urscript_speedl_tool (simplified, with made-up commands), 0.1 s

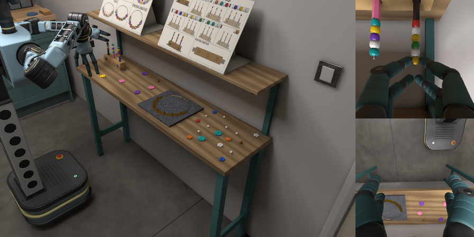R -421 635 1287, -1 100 0, -66 0 75, 112, tips 19 -66 131, 19 66 131, -19 66 131, -19 -66 131. L -462 731 1939, 66 47 59, -67 0 74, 9, tips 19 14 131, 19 -11 131, -19 -9 129, -19 8 130. Base. Camera 1706, 0 58 81, 100 -1 0

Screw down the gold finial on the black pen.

right: speedl(in_tool([0.000, 0.000, 0.000, 0.00, 0.00, 0.00]), a=5)
right: rq_move(0)
right: set_thumb([0.000, 0.000, 0.000])
right: set_index([0.000, 0.000, 0.000])
right: set_middle([0.000, 0.000, 0.000])
right: set_ring([0.000, 0.000, 0.000])
left: speedl(in_tool([0.008, -0.001, -0.015, 1.16, 0.00, 0.62]), a=5)
left: rq_move(255)
left: set_thumb([0.000, 0.000, 0.000])
left: set_index([0.000, 0.000, 0.000])
left: set_middle([0.000, 0.000, 0.000])
left: set_ring([0.000, 0.000, 0.000])
set_base([0.000, 0.000, 0.00])
